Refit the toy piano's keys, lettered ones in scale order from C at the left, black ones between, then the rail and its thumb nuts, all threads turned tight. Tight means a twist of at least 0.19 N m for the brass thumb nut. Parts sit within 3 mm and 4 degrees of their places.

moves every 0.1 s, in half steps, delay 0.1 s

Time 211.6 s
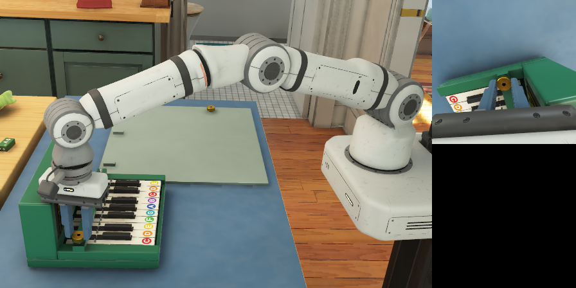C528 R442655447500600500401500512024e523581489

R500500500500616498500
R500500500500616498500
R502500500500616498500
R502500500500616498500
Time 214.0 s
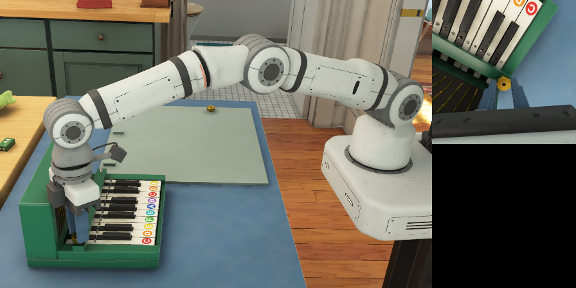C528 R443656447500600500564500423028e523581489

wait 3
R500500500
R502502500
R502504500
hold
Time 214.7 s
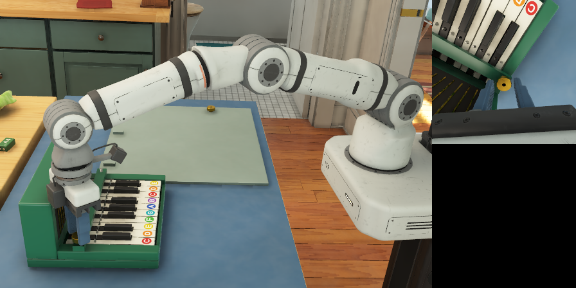C528 R443656447500600500563500423034e523582489

R500502500
R500504500
hold
R500502500
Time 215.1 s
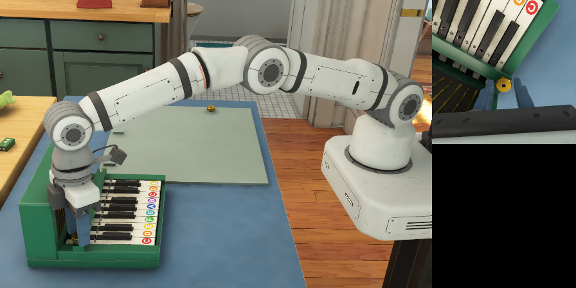C528 R443657447500600500563500423034e523582489

R500504500
hold
R500500500
hold
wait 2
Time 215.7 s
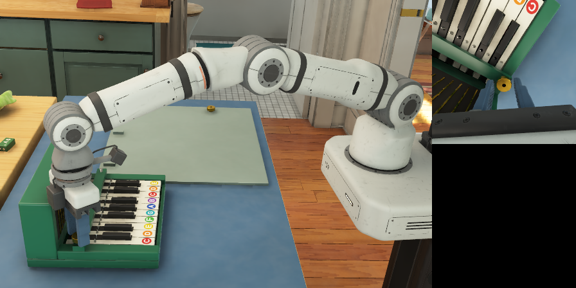C528 R442657447500600500563500423034e523582489

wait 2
R502496500
R502492500500492500500
R500492500498454500500
R500496500498410500500
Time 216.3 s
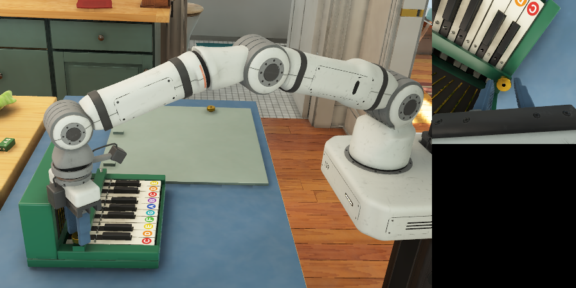C528 R443656447500600500565500424034e523582489

R500500500500388500500
R500500500500384502500
R500500500500384502500
R500498500500384500500
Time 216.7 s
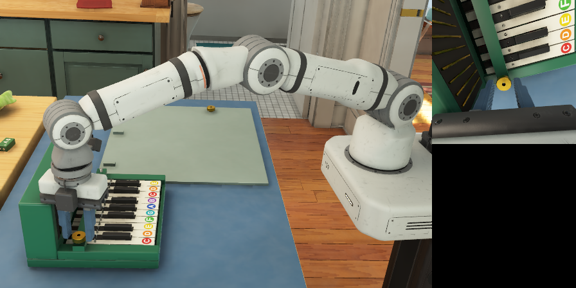C528 R442656446500600500600500497034e523582489

R502500500500384500500
R502500500498386500500
R502498500498386500500
R500498500500384502500
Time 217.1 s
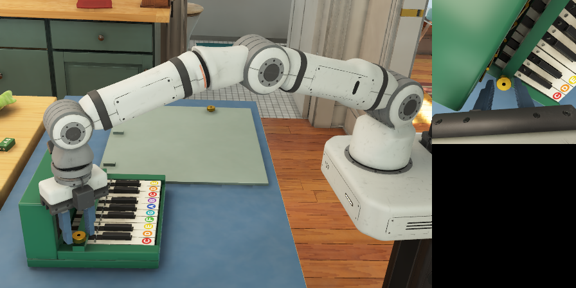C528 R443656447500600500569500573034e523582489

R500500500500384502500
R500498500500384500500
R500500502500384500500
R500502500500384500500
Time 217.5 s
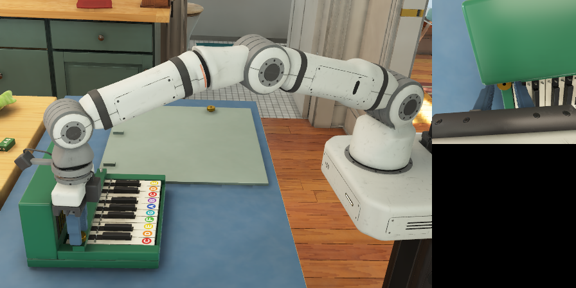C528 R443656447500600500491500600034e523582489

R500498500500384502500
R500498500500384502500
R500498500500384500500
R502500500500384500500
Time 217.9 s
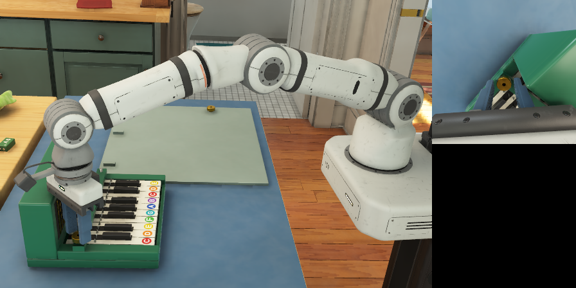C528 R442656447500600500419499559034e523581489

R500500500498384500500
R500498500498384502500
R500500500500386502500
R500500500500386502500
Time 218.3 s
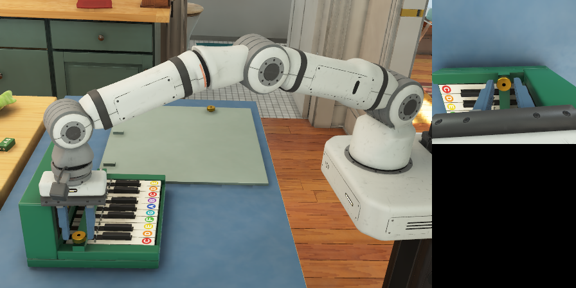C528 R442656447500600500402500479034e523581489

R502500500500384500500
R500500502500384500500
R500500500500384502500
R500500500500392502500
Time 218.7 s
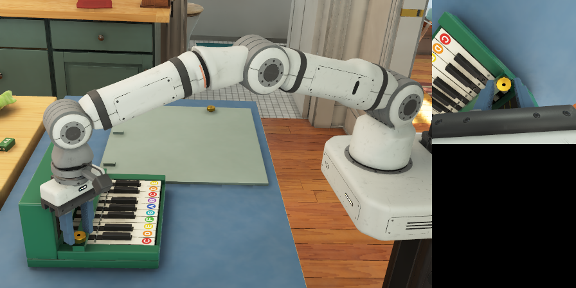C528 R442656447500600500451500413034e523582489

R502498500500430500500
hold
hold
hold
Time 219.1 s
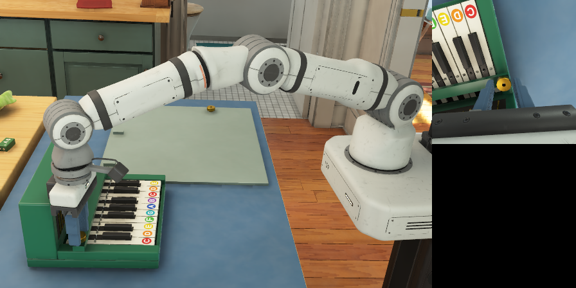C528 R443656447500600500490500400034e523582489

R500498500498500500466
hold
hold
hold
hold
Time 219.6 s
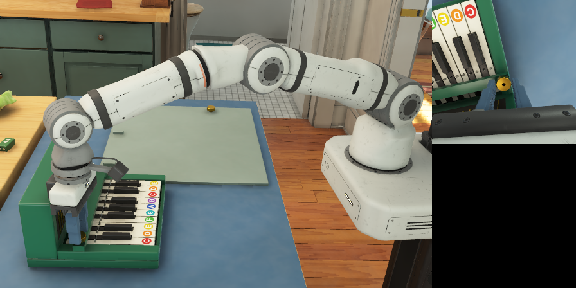C528 R443656447500600499490500400025e523581489

hold
R500500500500526500500
R500500500500570500500
R500500500502604500500
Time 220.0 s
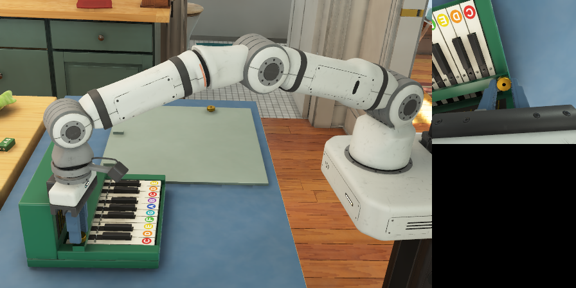C528 R443656447500600499484499401024e523581489

R500500500502614500500
R500500500502616500500
R500500500500616498500
R500500500500616498500
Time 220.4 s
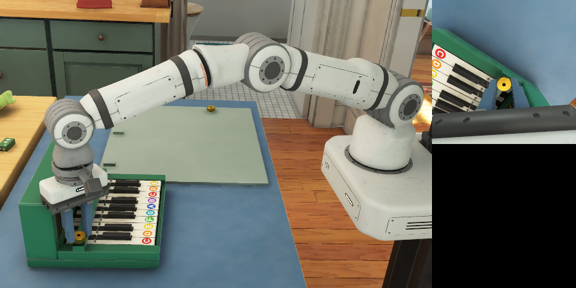C528 R443656447499600500418499442024e524581489

R500500500500616498500
R500500500502616498500
R500500500500616498500
R500500500500616498500
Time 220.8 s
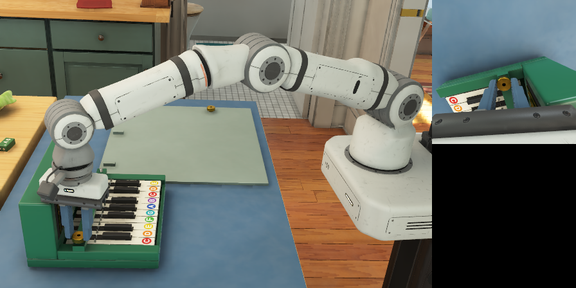C528 R442656447499600500403499523024e523581489

R500500500500616498500
R500500500500616498500
R500500500500616498500
R500500500500616500500
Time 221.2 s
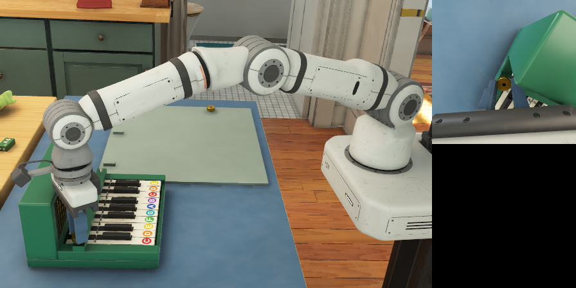C528 R442656447500600501444499583024e523582489

R502500500500616500500
R502500500500616500500
R502500500500616498500
R502500500500616498500
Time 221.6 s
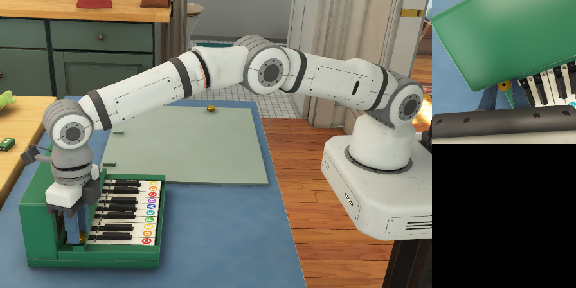C528 R442656447500600501535500594024e523582489

R502500500500616498500
R500500500500616498500
R500500498500616498500
R500500498500616498500
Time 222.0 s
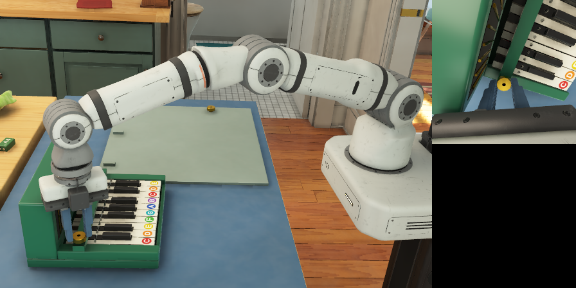C528 R442656447500600500593500536024e523582489

R500500498500614498500
R500500498500614498500
R500500498500616498500
R500500498500592498500
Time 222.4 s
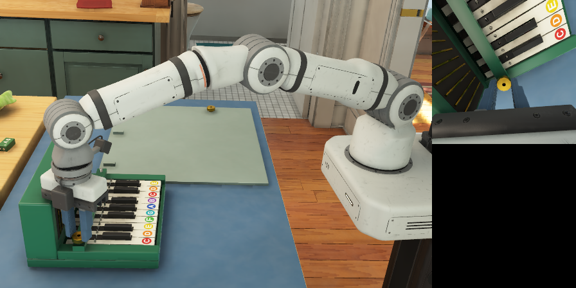C528 R443656447500600500589500455024e523582489

R500500498500546500500
hold
hold
R500500498500500500510
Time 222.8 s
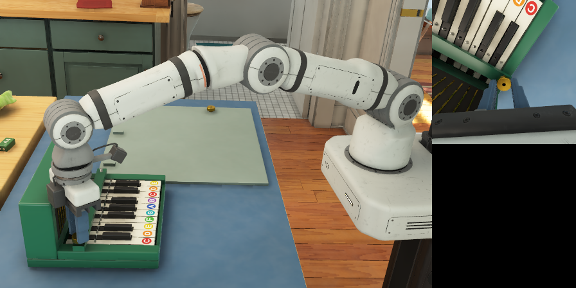C528 R443656447500600500563500422024e523581489

hold
hold
hold
R500498502500492500500
